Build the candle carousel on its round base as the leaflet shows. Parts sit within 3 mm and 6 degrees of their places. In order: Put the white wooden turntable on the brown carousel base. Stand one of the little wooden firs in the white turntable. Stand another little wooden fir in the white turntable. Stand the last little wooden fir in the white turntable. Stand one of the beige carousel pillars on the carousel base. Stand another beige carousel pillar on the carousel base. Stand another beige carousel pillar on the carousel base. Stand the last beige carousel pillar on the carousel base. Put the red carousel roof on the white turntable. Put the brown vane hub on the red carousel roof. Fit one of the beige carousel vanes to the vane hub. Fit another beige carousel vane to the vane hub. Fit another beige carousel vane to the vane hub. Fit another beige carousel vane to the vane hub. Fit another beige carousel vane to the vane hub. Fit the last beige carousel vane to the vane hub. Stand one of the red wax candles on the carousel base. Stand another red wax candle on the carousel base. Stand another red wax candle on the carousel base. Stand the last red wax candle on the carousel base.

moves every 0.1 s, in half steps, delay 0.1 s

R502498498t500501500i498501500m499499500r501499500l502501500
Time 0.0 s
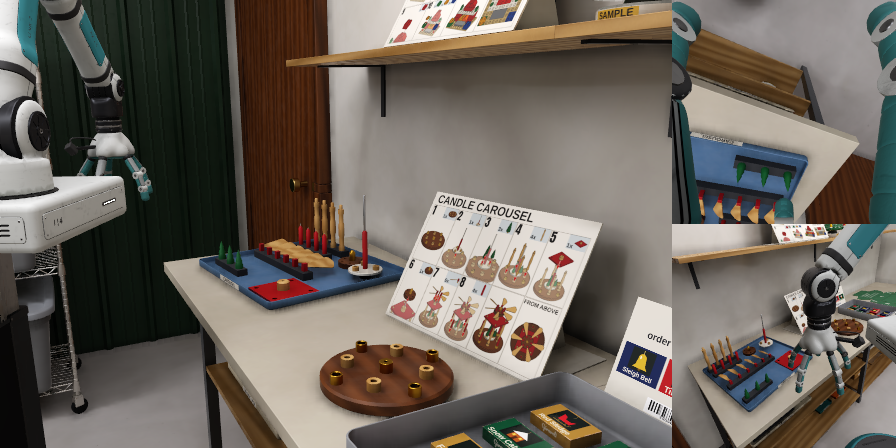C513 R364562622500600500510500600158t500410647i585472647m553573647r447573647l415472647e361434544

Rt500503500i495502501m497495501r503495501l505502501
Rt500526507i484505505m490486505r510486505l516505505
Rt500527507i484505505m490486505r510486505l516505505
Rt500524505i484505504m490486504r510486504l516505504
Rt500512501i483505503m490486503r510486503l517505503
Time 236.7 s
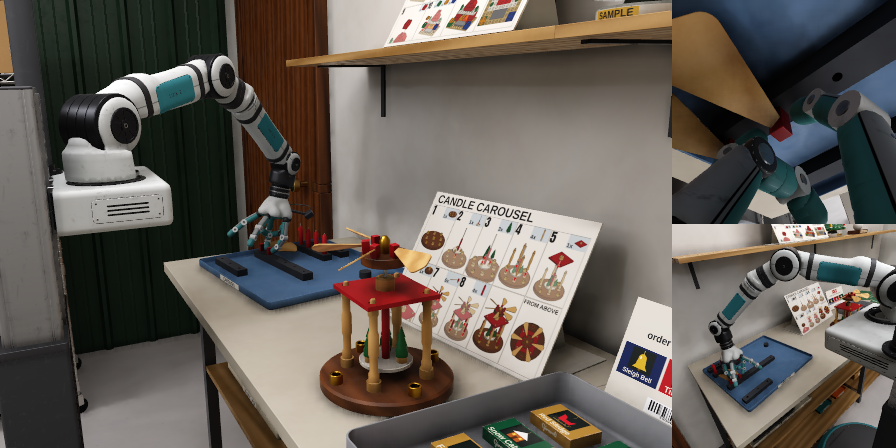C513 R448615688477596486418473448158t500527597i518494647m569594630r431595629l482494647e426494622

Ri496501500
Rt500501501i496502499l504501500
Ri495502498l505502499
Rt500500499i494502498l505502498
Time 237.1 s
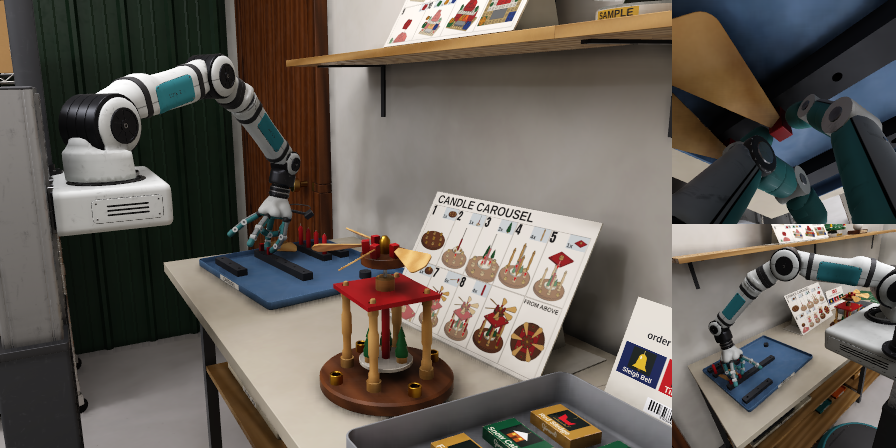C513 R448615688477596486419473448158t500527598i514495646m569594630r431595629l485495647e426494622

Ri494502498l506502498
Ri494501498l507502497
Ri494501497
Rt500500501
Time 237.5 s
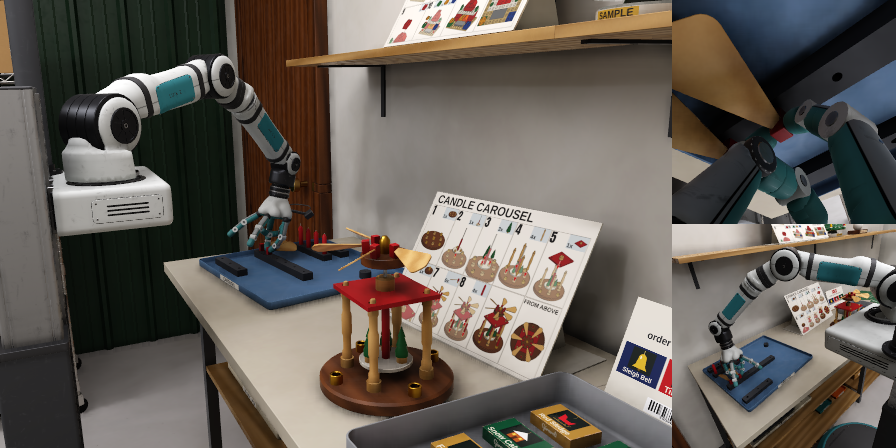C513 R448615688477596486418473448158t500527596i512497646m569594630r431595629l488497646e426494622

Ri493501497
R497494496l506500497
R499472496500502498500t500500499
R505452491498508498500
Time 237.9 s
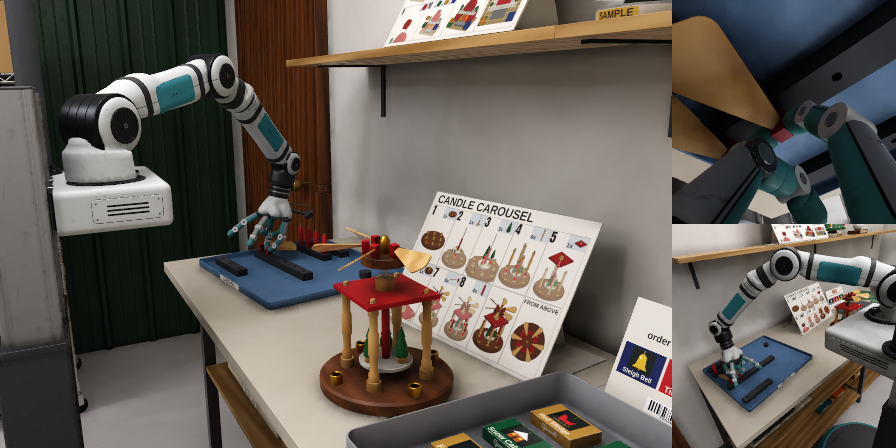C513 R448614688478596486418474449158t500527597i512497646m569594630r431595629l488497646e426492622

R519450473493530495500
R534460451489554491500
R545470442485564490500
R546480439485568490500
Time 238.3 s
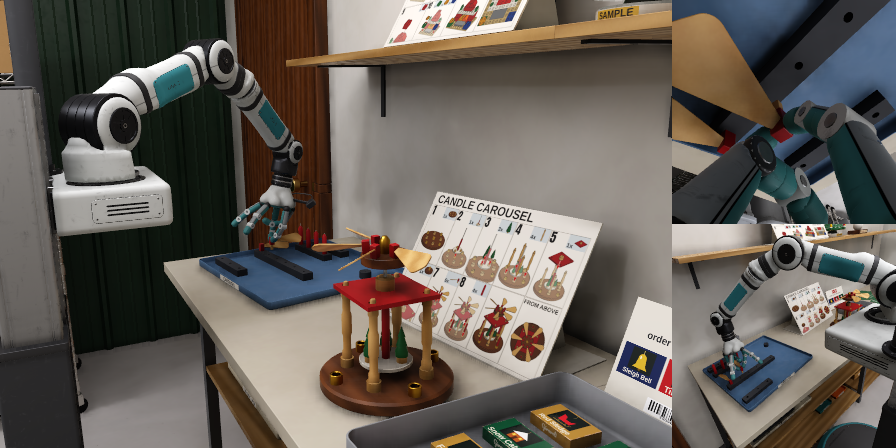C513 R453605681478597486406476476158t500527596i512497646m569594630r431595629l488497646e428482616

R546486439484570488500
R544486438484570488500
R544484438484570488500
R546484439484570488500
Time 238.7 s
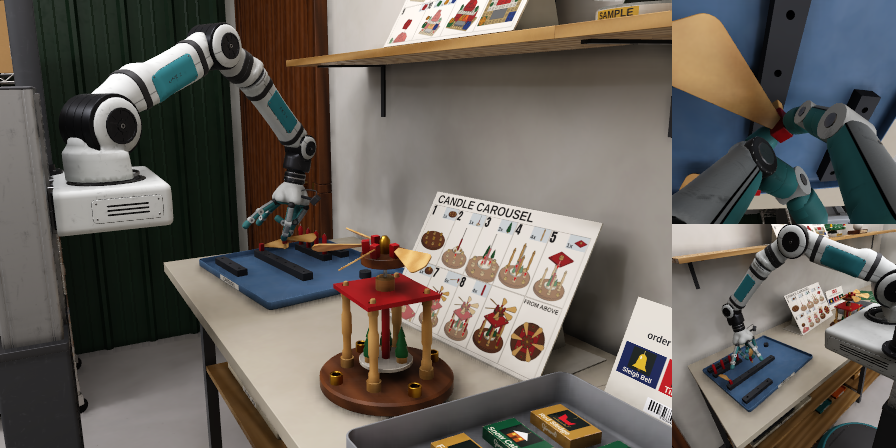C513 R464602668479597486406484530158t500527596i512497646m569594630r431595629l488497646e433476610

R546484439485570490500
R544484440485568490500
R544486438484568488500
R544484440484570488500
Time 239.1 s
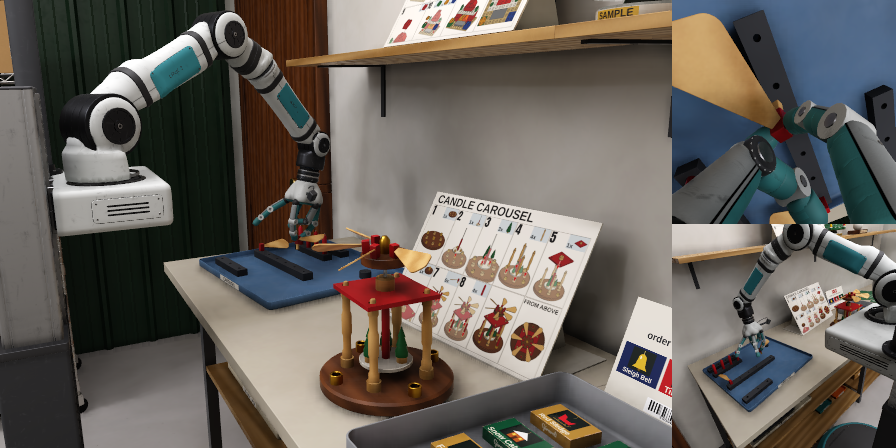C513 R474599655480597486433497575158t500527596i512497646m569594630r431595629l488497646e438471603

R544484440484570488500
R544484440484570488500
R544486438486570488500
R544484436486570488500
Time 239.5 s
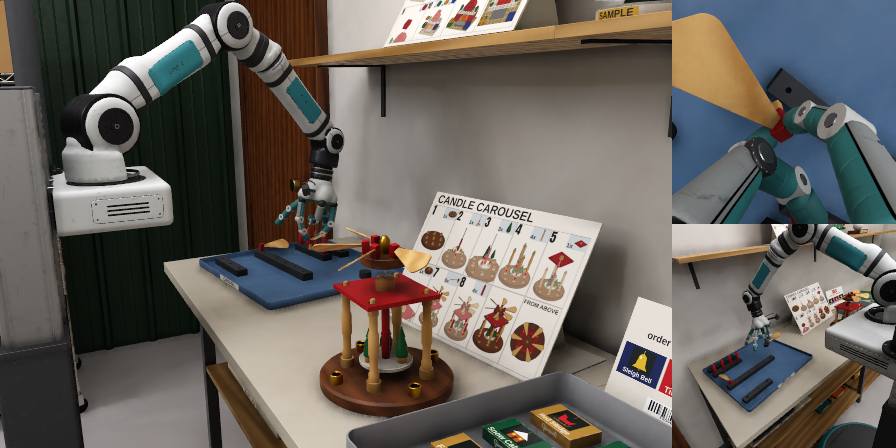C513 R484596642481597485482511598158t500527596i512497646m569594630r431595629l488497646e442467596

R544482434486570488500
R542482434486570488500
R539480432486570488500
R537480428486570488500
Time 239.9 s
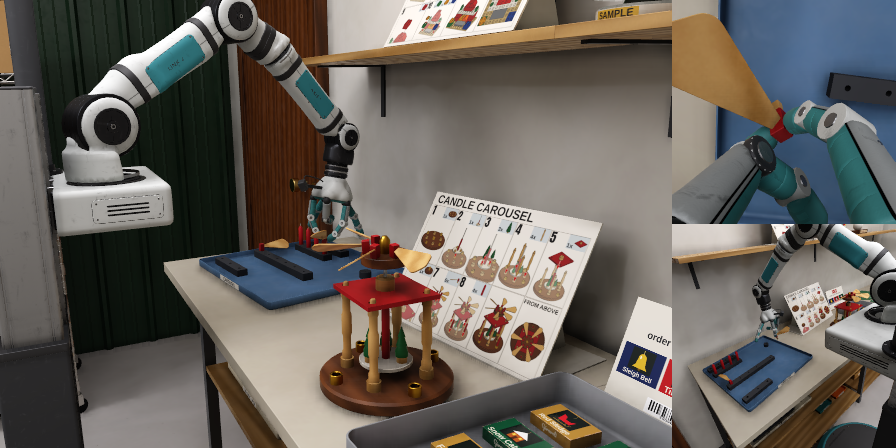C513 R494593628482597485535520591158t500527596i512497646m569594630r431595629l488497646e445464588

R536478424486570488500
R534476423487570490500
R530474419487570490500
R527472416486568488500
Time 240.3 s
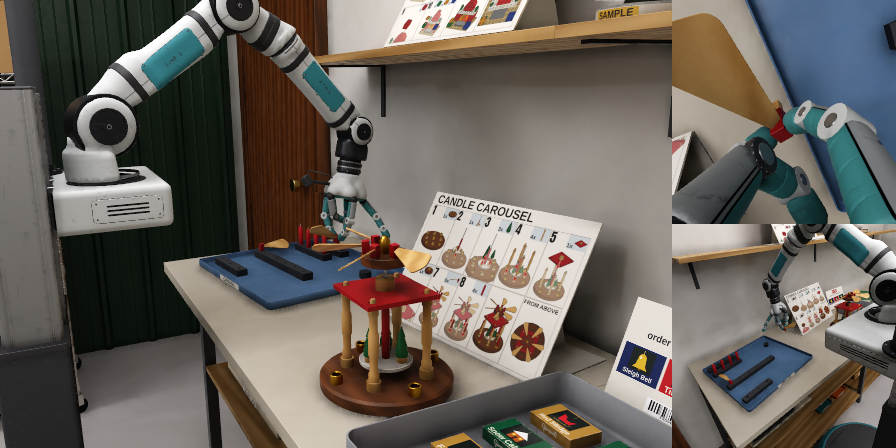C513 R502588612482597485578523558158t500527596i512497646m569594630r431595629l488497646e447460579

R524470410488568487500
R522468406488570487500
R519464403488570487500
R519464401486570488500
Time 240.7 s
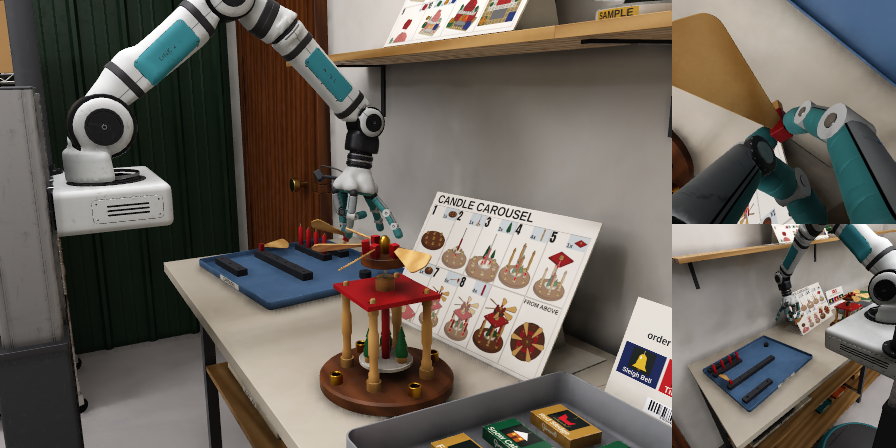C513 R507582592484598486598518507158t500527596i512497646m569594630r431595629l488497646e446453569

R517464399486570488500
R517464399488570487500
R517462399488570487500
R517462399488570487500
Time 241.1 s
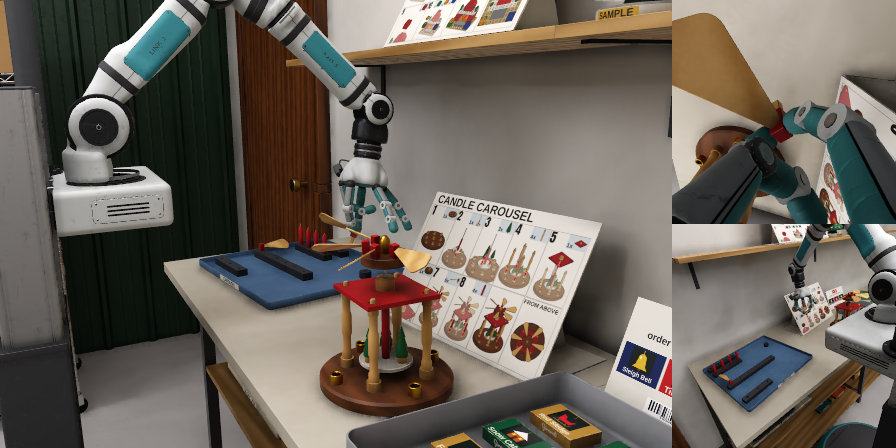C513 R511574570485598485589507454158t500527596i512497646m569594630r431595629l488497646e443448558

R515464399488570487500
R515464399488570487500
R515464399488570489500
R517464399490570489500
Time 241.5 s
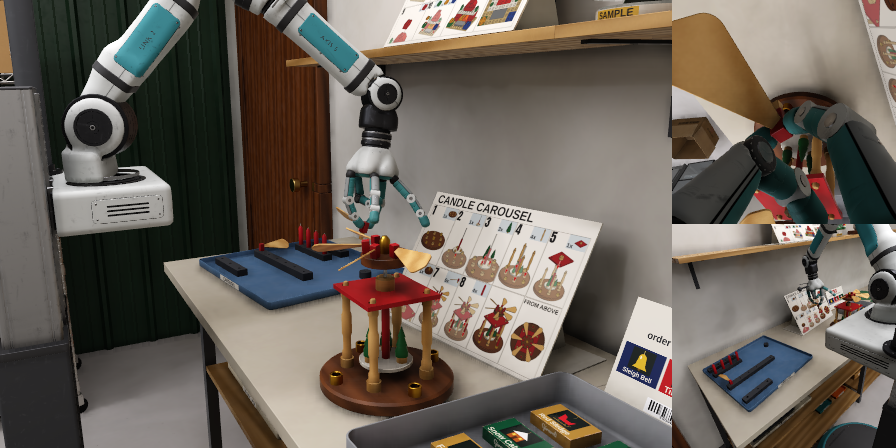C513 R515566548486598485553495415158t500527596i512497646m569594630r431595629l488497646e441445549

R517464401490570487500
R515462401488570487500
R515462399488570487500
R517464399490570487500
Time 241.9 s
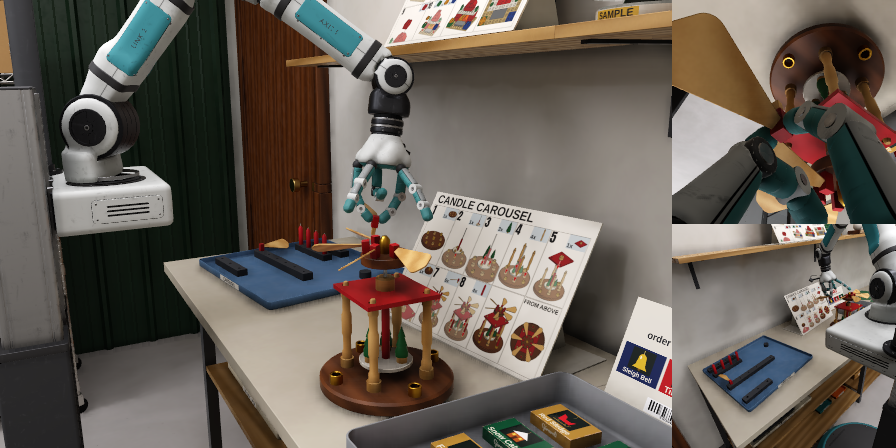C513 R519558526487598485500485401158t500527596i512497646m569594630r431595629l488497646e440445540

R515466399490570487500
R514472405490566489500
R509502432493548491500
R507534461495528495500
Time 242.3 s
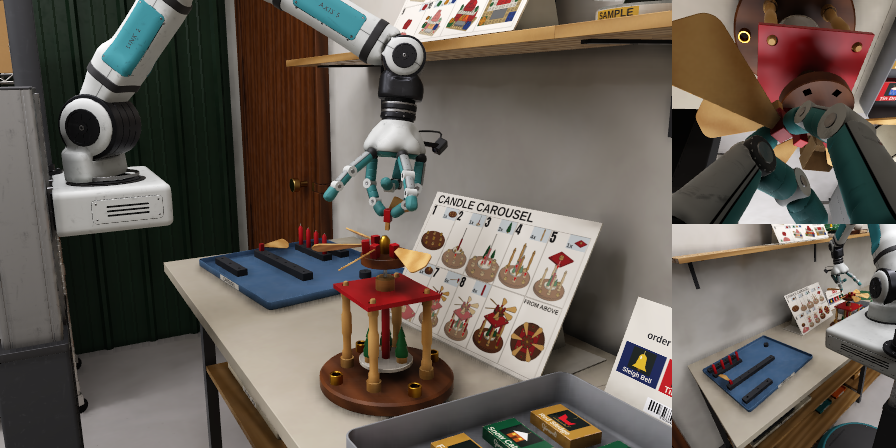C513 R522552505488598485451481415158t500527596i512497646m569594630r431595629l488497646e441447533

R502530484497512496500
R497510496498504498500
hold
hold
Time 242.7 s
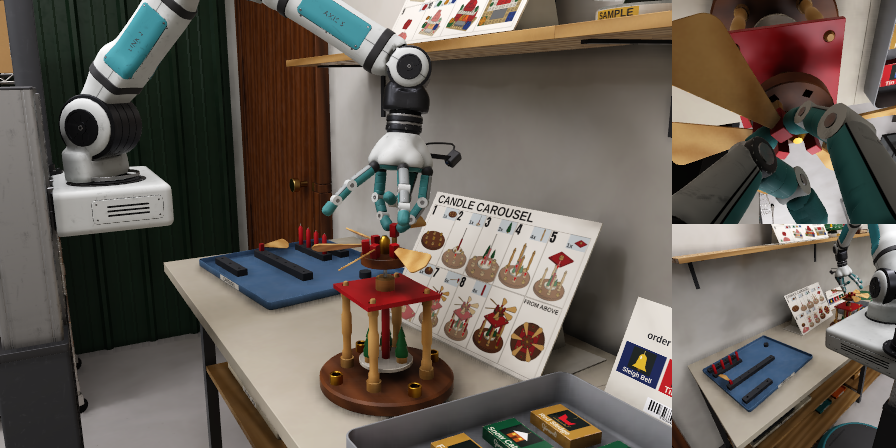C513 R523557501488598485443481420158t500527596i512497646m569594630r431595629l488497646e443448532

hold
hold
hold
R496498503
hold
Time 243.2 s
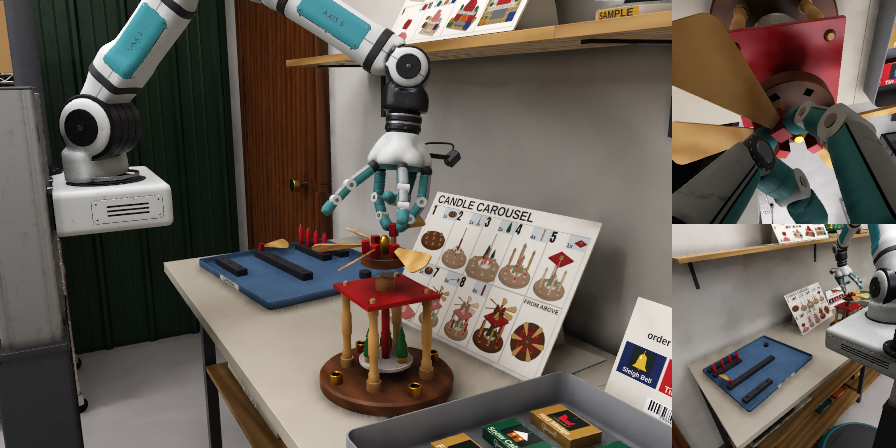C513 R523557502488598485443481420158t500527596i512497646m569594630r431595629l488497646e443448532

hold
hold
R498502500500498498500
R498504502497496496500
R498504502
